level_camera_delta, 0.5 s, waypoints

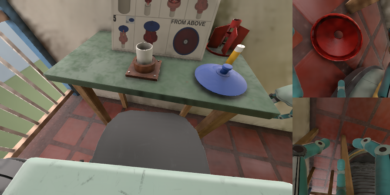R 572 416 244, 0 100 0, -46 0 -89, 51, tips 0 -34 147, 29 17 146, -29 16 146. L -356 924 100, 23 67 71, 20 -74 64, 142, tips 0 95 139, 82 -47 139, -82 -47 139. Base. Camera 1051, 0 79 61, 100 0 0

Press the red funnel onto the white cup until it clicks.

R500511501500500500501t500499499i500500500m500500500 L500510500500500500500t500500500i500500500m500499500 B500500500
